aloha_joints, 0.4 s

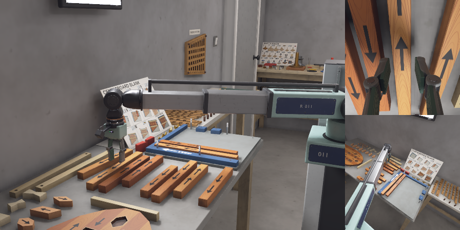R joints 63 92 210 204 0 -92 -63, 440 -782 922, 0 0 -100, -1 -100 0, 36. Torso joints 634. Base. Camera 1554 -31 1440, -88 -41 -26, -42 91 0
[1.108, 1.601, 0.210, 0.204, -0.002, -1.603, -1.098, 0.37, 0.634, 0.000, 0.000, 0.000]

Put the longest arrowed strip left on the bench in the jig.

[1.108, 1.573, 0.210, 0.204, -0.002, -1.574, -1.097, 0.37, 0.634, 0.000, 0.000, 0.000]
